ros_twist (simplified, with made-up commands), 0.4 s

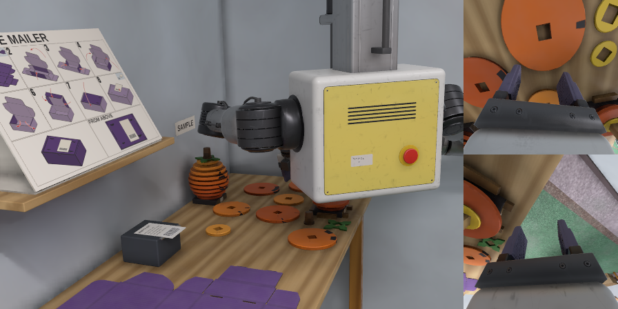R 355 -204 72, 0 0 -100, 17 -99 0, 56. L 600 -40 52, 16 -23 -96, -82 -57 0, 65. Base. Camera -1103 532 592, 95 -19 -24, -21 -98 -5

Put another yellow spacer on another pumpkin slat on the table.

right_twist: {linear: {x: 0.000, y: 0.000, z: 0.000}, angular: {x: 0.00, y: 0.00, z: 0.00}}
right_gripper: {position: 0.056}
left_twist: {linear: {x: -0.128, y: -0.194, z: 0.005}, angular: {x: 0.48, y: 0.20, z: -0.92}}
left_gripper: {position: 0.065}
cmd_vel: {linear: {x: 0.000, y: 0.000}, angular: {z: 0.000}}
